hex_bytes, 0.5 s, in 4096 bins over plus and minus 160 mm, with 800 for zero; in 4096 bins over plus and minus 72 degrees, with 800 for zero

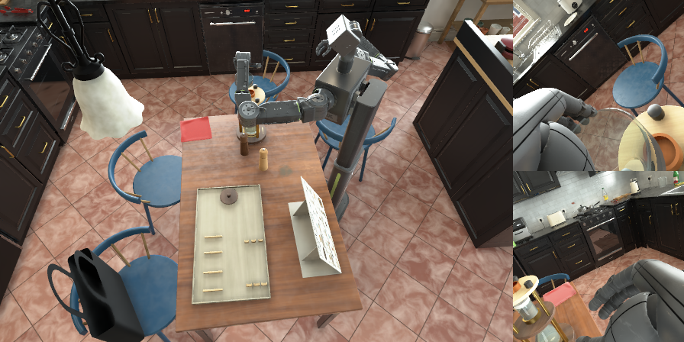R 377 1068 1620, -53 50 -68, -79 0 62, 27, tips 13 20 105, 18 59 106, 3 59 106, -11 60 102, -23 61 92. L -65 1042 1365, 0 100 0, 10 0 -99, 81, tips 13 16 101, 18 -92 103, 4 -92 104, -10 -88 102, -23 -85 88. Base. Camera 1516, 0 81 58, 100 0 0

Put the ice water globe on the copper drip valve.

7FE8007FE800800800A9E8008008008008008008008008008008008008008008008EF75F9517FA8028D801F7FD80E7F380080080080080080080281180C800800800800800800
